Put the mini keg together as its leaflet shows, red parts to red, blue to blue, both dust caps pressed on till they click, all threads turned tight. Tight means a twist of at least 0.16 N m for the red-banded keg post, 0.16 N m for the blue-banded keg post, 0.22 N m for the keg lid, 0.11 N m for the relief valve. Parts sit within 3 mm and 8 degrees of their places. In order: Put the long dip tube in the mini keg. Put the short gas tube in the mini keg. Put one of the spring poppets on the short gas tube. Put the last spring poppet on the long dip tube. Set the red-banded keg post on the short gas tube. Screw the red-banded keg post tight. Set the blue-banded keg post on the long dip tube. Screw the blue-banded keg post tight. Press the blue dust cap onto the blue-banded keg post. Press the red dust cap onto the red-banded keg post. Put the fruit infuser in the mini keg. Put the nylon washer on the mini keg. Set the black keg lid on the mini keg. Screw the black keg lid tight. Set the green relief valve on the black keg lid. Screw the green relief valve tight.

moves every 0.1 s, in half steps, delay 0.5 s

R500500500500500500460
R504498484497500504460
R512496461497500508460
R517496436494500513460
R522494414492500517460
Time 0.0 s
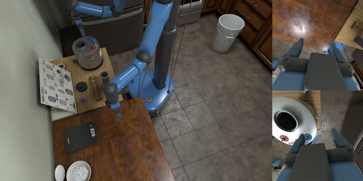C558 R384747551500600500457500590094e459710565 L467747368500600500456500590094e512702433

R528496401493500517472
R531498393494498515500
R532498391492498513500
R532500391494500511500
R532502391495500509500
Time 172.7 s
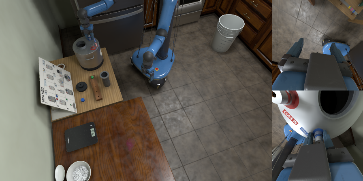C558 R400759543501600501401501487038e450705604 L520792465500600500439500579094e551747538

R500498500500390498500
R500498500500390498500
R500500500498418500500
R500500500498464500500
R500500502500492500500
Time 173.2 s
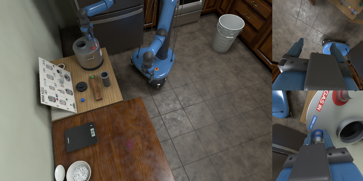C558 R400759543500600501463501407038e451706604 L520792465500600500439500579094e551747538

hold
R502498500500500500494
hold
R500500500
hold
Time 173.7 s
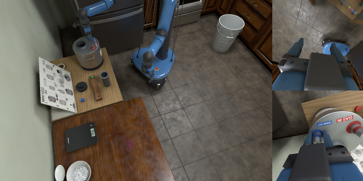C558 R400759543501600501530500405038e450706604 L520792465500600500439500579094e551747538

R500500500500502500494
hold
R500498498500500500494
hold
R500498498500500500494
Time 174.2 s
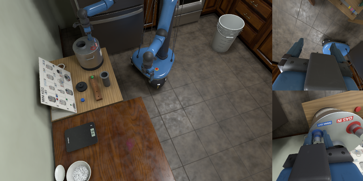C558 R400759543500600501530501405032e450706604 L520792465500600500439500579094e551747538

R500500498500530500500
R502500498500578502500
R502500498500608502500
R502500498500614500500
R502500500500616500500
R502500500502616500500
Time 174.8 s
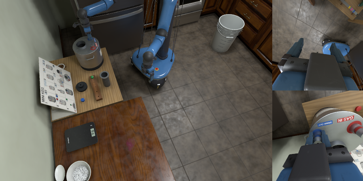C558 R400759543501600501527501404028e450705604 L520792465500600500439500579094e551747538

R502500502502616500500
R504500503502616500500
R504500503502616500500
R506500503502616500500
R506500503502616500500
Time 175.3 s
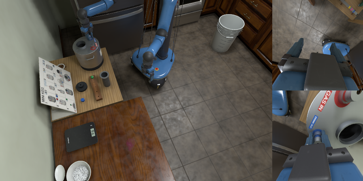C558 R400759543500600500432501427028e450705604 L520792465500600500439500579094e551747538

R508498503502616500500
R508498503502616500500
R510498503502616500500
R510498503502616500500
R510498501502614498500
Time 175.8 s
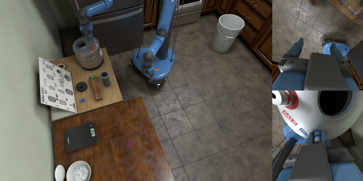C558 R399759543500600500404500528028e450705604 L520792465500600500439500579094e550747538

R510498501500614498500
R510498499500616500500
R510498499502616498500
R510498497500616498500
R510498497500608500500
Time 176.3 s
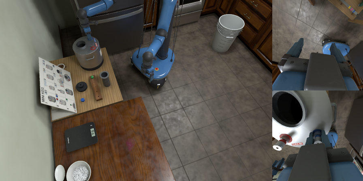C558 R399759543500600500483500599028e450705604 L520792465500600500439500579094e550747538

R508498497500596500500
R509498495500580500500
R507498495500564500500
R507498497500552500500
R506498499500540500500
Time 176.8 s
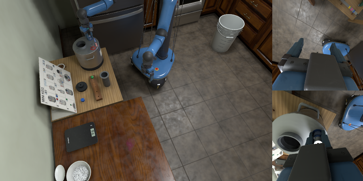C558 R399759544500600501580500560028e450706605 L520792465500600500439500579094e551747538

R506498501500530498500
R506498501500520498500
R506498503500510500500
R506498503500504500504
hold
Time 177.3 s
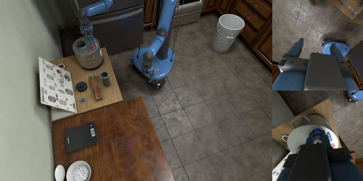C558 R399759543500600501600500500028e451706604 L520792465500600500439500579094e551747538

hold
hold
hold
hold
hold
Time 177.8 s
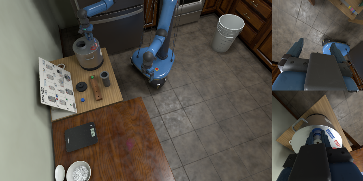C558 R399759543500600500599500486027e451706604 L520792465500600500439500579094e551747538

R506498503502510498500
R506498503502522498500
R506498503500526500500
R506498503500526500500
R506498503500516498504
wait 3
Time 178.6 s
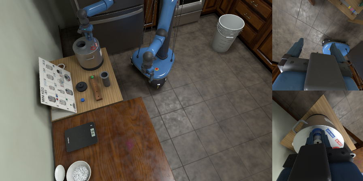C558 R399759543500600500596500474027e450706604 L520792465500600500439500579094e551747538

hold
hold
hold
R502498500500500500500
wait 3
R500500500
hold
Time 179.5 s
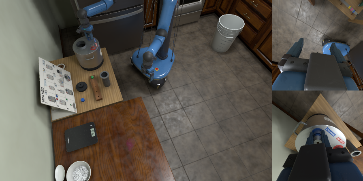C558 R399759543500600500595500467026e450705604 L520792465500600500439500579094e551747538

hold
hold
R500500500500500500515
hold
hold
hold
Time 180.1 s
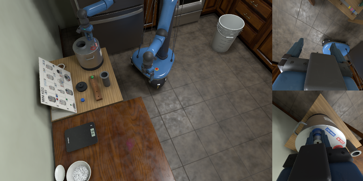C558 R399759543500600500595500467026e450705604 L520792465500600500439500579094e551747538

R502494500
R504476503500502500500
R506462503
R504456501
R500454502500498500500
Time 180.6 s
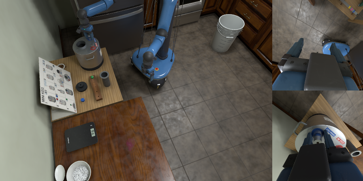C558 R399759543500600500595500467041e450705604 L520792465500600500439500579094e551747538

R493452509497494504500
R485454518493488509507
R476464529485476518500
R469474536480468527500
R466474542479466531500
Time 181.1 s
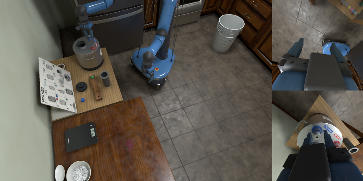C558 R400750543500600500594500467041e450704604 L520792465500600500439500579094e551747538

R465466546483464532500
R467466544488468529500
R475482535493476519500
R482498524498486512500
R492504511499494506500
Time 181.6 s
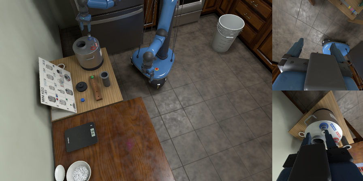C558 R393740551482597484598516488048e452719613 L520792465500600500439500579094e551747538

R497502504
hold
hold
hold
B502501502
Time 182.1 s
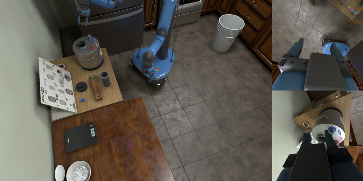C558 R387736559470592473594532506048e452727620 L520792465500600500439500579094e551747538

B505502506
B508504509
B511505512
B514507515
B517508518
B520509521
B522510524
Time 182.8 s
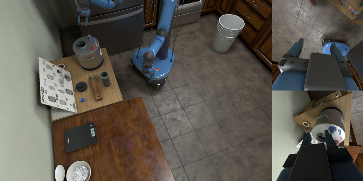C558 R387736556471591472594532507048e451727617 L522792463500600500438500578094e551747536

B524512527
B526513529
B528513531
B529514532
B530515534
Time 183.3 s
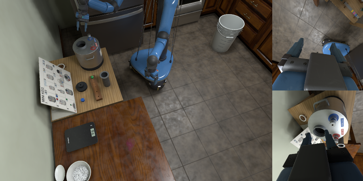C558 R389736536473592470594532513048e449727600 L529792453500600500433500574094e554747526

B532516535
B533516536
B533517537
B533517537
B533516537
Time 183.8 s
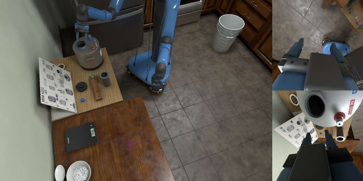C558 R395736502476592467592532524048e447727572 L544792436500600500425500566094e560747511

B533516536
B533516536
B532516535
B530515534
B529514532
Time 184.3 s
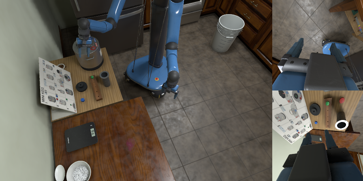C558 R407736462481592464587532537048e449727539 L565792418500600500416500554094e570747495

B527513530
B525512528
B523511526
B522510524
B519509521
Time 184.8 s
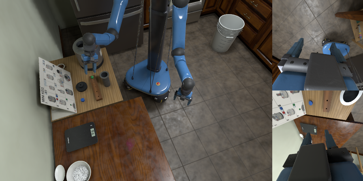C558 R424736426486592462582532548048e455727508 L586792403500600500410500543094e581747481

B516508517
B513507514
B510505512
B507503509
B505502505
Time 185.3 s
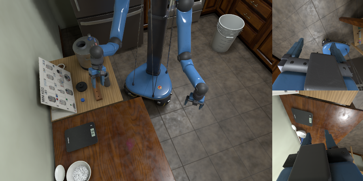C558 R440736401490592461576532556048e462727487 L604792395500600500406500533094e590747472

hold
hold
hold
hold
hold
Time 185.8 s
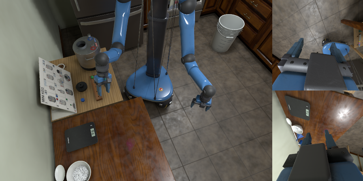C558 R449736390492592461573532560048e466727478 L612792392500600500404500529094e594747468

hold
R483518508503490507500
R465536519508480513500
R449554529511472520500
R436568535513466522500
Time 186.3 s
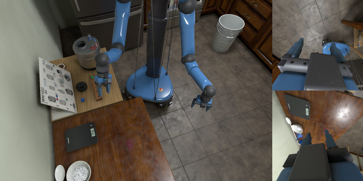C558 R449736390492592461573532560048e466727478 L612792392500600500404500529094e594747468

R430578538515464522500
R428580538517466523500
R428580538515468520500
R426580540516468518500
R426580540516470518500
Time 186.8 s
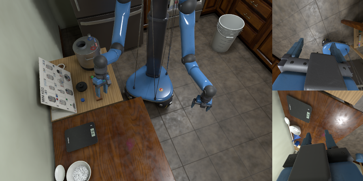C558 R440745395488593465558535573048e463732483 L612792392500600500404500529094e594747468

R428580538516470516500
R426580540518470517500
R424578540520470519500
R426578540521468519500
R428574536522468517500
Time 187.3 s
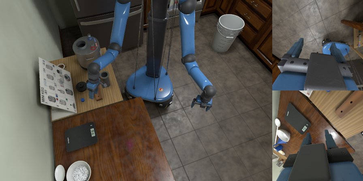C558 R420768405479594474524531592048e458739492 L612792392500600500404500529094e594747468

R437566531520472515500
R448556527518476513500
R465546519513482510500
R478536509507490505500
R491520505504496503500
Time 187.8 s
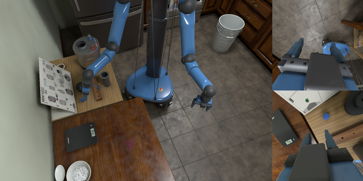C558 R399790416470594484492514599048e452740496 L612792392500600500404500529094e594747468

hold
hold
hold
R500514498
R500528498
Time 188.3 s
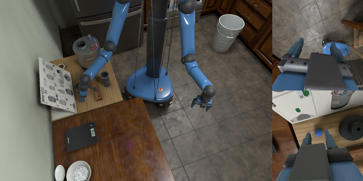C558 R388804421464593491474500597048e449738495 L612792392500600500404500529094e594747468

R500528498
R500522500498500500500
R502512500
R502504502
hold
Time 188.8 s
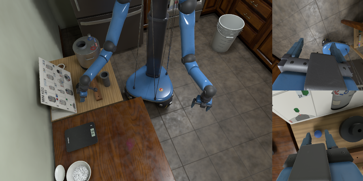C558 R388806421464593491474500597048e449737494 L612792392500600500404500529094e594747468

hold
R500500500500500500460
R500500500500500500460
R500498500500500500460
R500498500500500500462
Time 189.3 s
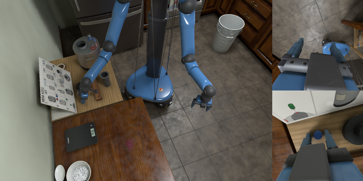C558 R388810421464593490474500597048e448737494 L612792392500600500404500529094e594747468

hold
hold
R500498500
R500488500
R500478502
R500484502
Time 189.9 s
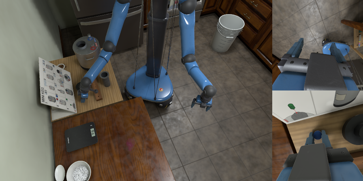C558 R388810421464593490474500597028e448737494 L612792392500600500404500529094e594747468

hold
hold
hold
hold
R500498500
R500492500e502494500 L500492500e500494500
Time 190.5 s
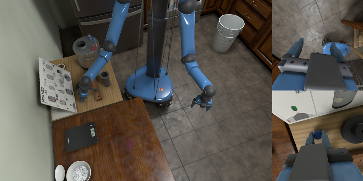C558 R388807421464593490474500597029e449737495 L612792392500600500404500529094e594747468

R500482500e502484500 L500482500e500482500
R500470500e500470500 L500470500e500470500
R500460500e502464500 L500460502e500462500
R500450500e502462502 L500450502e500460500
R502452502e502464502 L500452500e500460498
R502460502e502462502 L500458500e500460498
R500462500e500460500 L500462500e500460500
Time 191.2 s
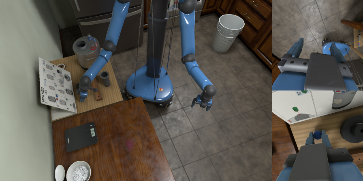C558 R388805421464593490474500597029e449734494 L612790391500600500404500529094e594743468

R500460500e500460500 L500460500e500460500
R500458500e500462500 L500458500e500460500
R500460502e500462500 L502460502e500462500
R500460502e500462500 L502460502e500462500
R500464500e500460500 L500464500e500460500
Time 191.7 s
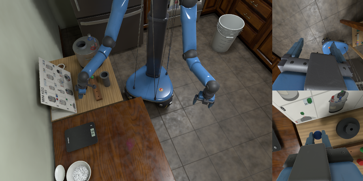C558 R388793421464593490474500597029e449723495 L612777392500600500404500529094e594732468

R500464500e500460500 L500464500e500460500
R500458500e502462500 L500460500e500460500
R500460500e500462500 L500460500e500460500
R500462500e500460500 L500462500e500462500
R500462500e500462500 L500462502e500462500
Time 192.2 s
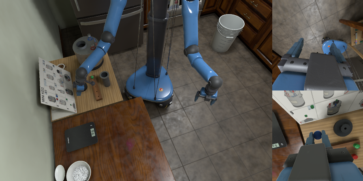C558 R388781421464593490474500597029e449712495 L612766392500600500404500529094e594721468

R500462500e502462500 L500460502e500462500
R500466502e500462500 L500466500e500462502
R500476502e500462498 L500478500e500464502
Re500478498 L500490500e500480502
R500498500
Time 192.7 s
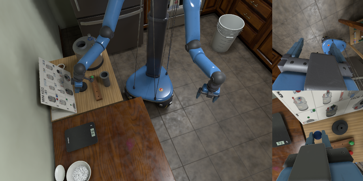C558 R388771421464593490474500597029e449702495 L612756391500600500404500529094e594710468

hold
hold
hold
R503488525498494500500
R507480551498488500500
